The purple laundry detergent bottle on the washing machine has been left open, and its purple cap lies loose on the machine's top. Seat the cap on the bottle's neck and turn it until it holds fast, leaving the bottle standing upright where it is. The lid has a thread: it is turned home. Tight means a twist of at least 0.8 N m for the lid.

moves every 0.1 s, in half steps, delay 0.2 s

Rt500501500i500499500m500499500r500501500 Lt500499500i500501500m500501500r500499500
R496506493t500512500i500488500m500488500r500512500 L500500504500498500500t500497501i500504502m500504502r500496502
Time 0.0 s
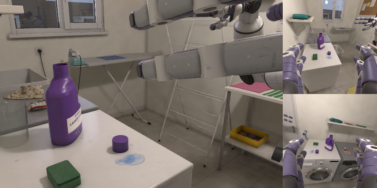C518 R557493509413516453450480584202t529383735i529616735m471616735r471384735e672578600 L527505328458524588590496544202t529617735i529383734m471383734r471617734e570598222

R488518481501502497500 L501498513500496500500t500494502i500509503m500509503r500491503
R480534463500506493500t500510499i500489499m500489499r500510499 L503498524497494499500t500498501i500503501m500503501r500497501
R472546447499508491500t500506499i500490499m500490499r500510499 L505498530497492499500t500496501i500506502m500506502r500494502
R465556437498508489500t500505500i500489500m500489500r500511500 L504498537497488499500t500493502i500510503m500510503r500490503
R460566428500508488500t500506500i500488500m500488500r500512500e431496484 L506498548497486499500t500501499i500498499m500498499r500502499
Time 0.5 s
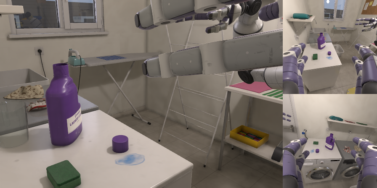C518 R553499502412519456453483586176t529398734i529600734m471600734r471400735e669575600 L528505332455526585588496548197t529612736i529390737m471390737r471610737e569594220

R459568427500508488500t500508500i500487500m500487500r500512500 L505496558497484499500t500500499i500501499m500501499r500499499
R460568424499508487500t500508500i500488500m500488500r500512500 L508496563497484499500t500506497i500491496m500491496r500509496
R458568425499508487500t500508500i500488500m500488500r500512500 L510496565497484499500e463442516
R457568423500508486500t500508500i500487500m500487500r500512500 L510496565498484501500e457440529
R458568425500506486500t500509500i500488500m500488500r500512500 L507496564498486501500t500501500e451440542
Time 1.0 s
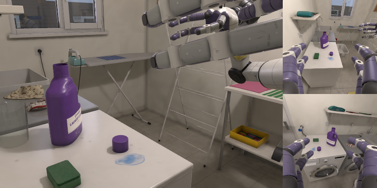C518 R542517484412529463459489590144t529410734i529580734m471580734r471419734e648574594 L528504346443531576579496561200t529613734i529388735m471388735r471612735e563577220

R461566425499506487500t500510500i500488500m500488500r500512500 L508496563497486499500e446436553
R458568425499508487500t500510500i500488500m500488500r500512500 L506498567497486499500
R456568426500508486500t500510500i500488500m500488500r500512500 L503500566497486499500
R457568423500508486500t500510500i500495500m500495500r500510500 L502502564496486500500
R458568425500508488500t500511500i500495500m500495500r500505500 L498504565494486499500
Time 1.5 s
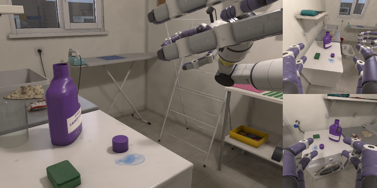C518 R531535465413539470465494593109t529426734i529561734m471561734r471438734e623576580 L529504363432534565568498573202t529614734i529386734m471386734r471614734e548559234

R459568427500508488500t500512500i500496500m500496500r500503500 L495508564496488498500e464444563
R457568428499508487500t500505500i500499500m500499500r500501500 L490512560497490499500e478444540
R454566430499508487500t500504500i500491499m500491499r500510499 L484518554497492499500e484458536
R454572434500506488500t500505500i500499500m500499500r500501500 L479526550497494499500e487476529
R450570439501506490500 L471526544e500484507
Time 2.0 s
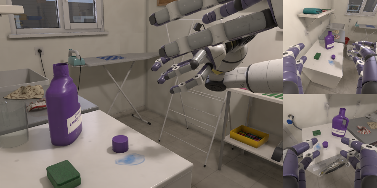C518 R520553447416549477472498596090t529440734i529555734m471555734r471446734e603581561 L527507378425537554558500581202t529614734i529386734m471386734r471614734e539543250

R451568441499506491500t500505500i500496500m500496500r500503500 L469530533500500500500e504500491
R449570449499504494500t500501500i500501500m500501500r500498500e481518465 L468532524e504522491
R441576459500502496500r500498500e488534465 L465534527
R438572472e498544473 L469528522
R444568478e505546481 L476524515
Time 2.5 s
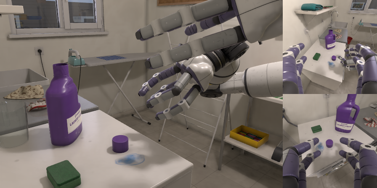C518 R506571433419555482477499597083t529445734i529554734m471554734r471446734e594586548 L518514387423538552556501583202t529614734i529386734m471386734r471614734e538543252

R453554489498500501500 L481518512
R468538494 L487512510
R481522495 L494508506
hold
hold
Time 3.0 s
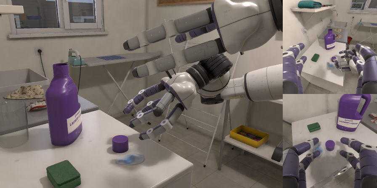C518 R495584430419556481478500597084t529445734i529555734m471555734r471445734e594594544 L514518390424538553557500582202t529614734i529386734m471386734r471614734e538547253

hold
R497502499t500501500i500499500m500499500r500501500
R486510497t500502500i500497500m500497500r500503500
R474520495t500508499i500489499m500489499r500511499
R462528493t500503500i500497500m500497500r500504500
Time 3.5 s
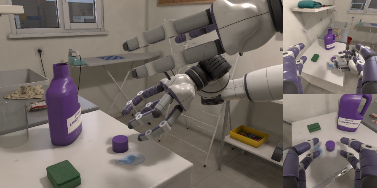C518 R494585430419556481477500597082t529446734i529554734m471554734r471446734e595594544 L514519390424538553557500582202t529614734i529386734m471386734r471614734e538548253

R459530490t500509499i500489498m500489498r500512498e499510491
R454532491t500499501i500503501m500503501r500497501e498508489
R454530491e498510489
R462526493
R472520494
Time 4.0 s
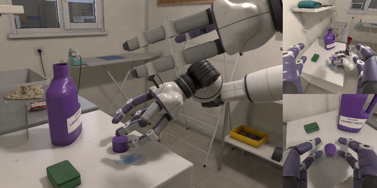C518 R483592427419556481478500597072t529451735i529548734m471548734r471452734e593597540 L514519390424538553557500582202t529614734i529386734m471386734r471614734e538547253

R485510495 L500500500
hold
hold
hold
R501496502t500507500i500494500m500494500r500506500
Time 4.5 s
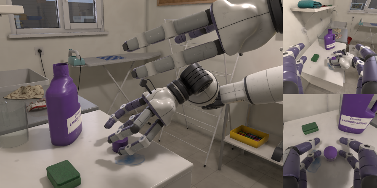C518 R479595426419556481477500597075t529450735i529550735m471550735r471450735e593598538 L514519390424538553557500582202t529614734i529386734m471386734r471614734e538548253

R504494502t500513500i500488500m500488500r500512500
Rt500513500i500488500m500488500r500512500
Rt500503499i500496499m500496499r500504499
Rt500507498i500489497m500489497r500512497
Rt500512496i500482495m500480494r500520494
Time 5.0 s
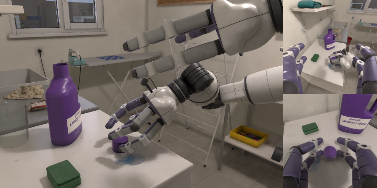C518 R480594427419556481477500597051t529463735i529539734m471540735r471459735e593598539 L514519390424538553557500582202t529614734i529386734m471386734r471614734e538548253

Rt500515496i500479494m500476493r500524493
Rt500508497i500488496m500478494r500521494
Rt500491504i500513505m500496501r500504501
hold
Rt500491503m500495500r500506500
